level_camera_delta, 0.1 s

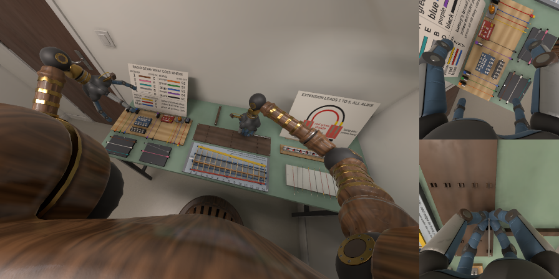R 237 790 509, 0 100 0, 85 0 52, 7, tips 0 -12 178, 12 0 178, 1 14 178, -13 -1 179. L -487 571 561, 32 94 13, 79 -18 -59, 195, tips 0 110 179, 110 0 179, 0 -110 179, -110 0 179. Base. Camera 1634, 0 87 50, 100 0 0

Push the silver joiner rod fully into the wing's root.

R492500502500500500493t500501499i496500498m499495497r505501497 L500500500 B500500500
